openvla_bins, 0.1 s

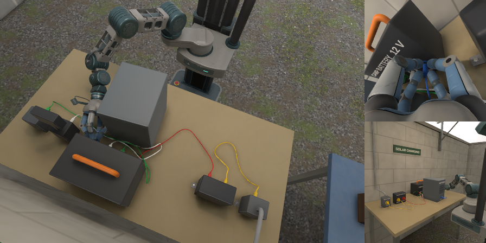R -383 63 879, -3 99 -17, -3 16 99, 21, tips 0 -19 157, 19 0 157, 0 21 158, -20 0 157. Base. Camera 922, 9 -42 -90

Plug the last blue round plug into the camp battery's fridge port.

126 122 125 128 128 128 32 128 128 128 128 128 128 128 128 128 128 128 128 128 128 128
